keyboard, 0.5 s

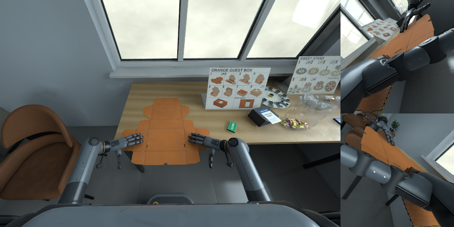R 203 698 297, -24 96 16, -84 -29 45, 96, tips 123 1 32, 33 143 95, 6 153 101, -22 144 97. L -257 699 292, 25 96 15, -83 29 -47, 96, tips 124 -2 32, 33 -143 97, 6 -154 100, -22 -145 96. Base. Head -1 50. Camera 1440, 0 77 64, 100 0 0

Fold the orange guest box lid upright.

R> d9 r33 w33 k2 e2 j2 index 0 1 0 middle 0 6 -6 ring 0 0 -1 L> d54 r53 s10 k5 e9 j11 index 1 -5 -5 middle 0 -7 -7 ring 0 1 1
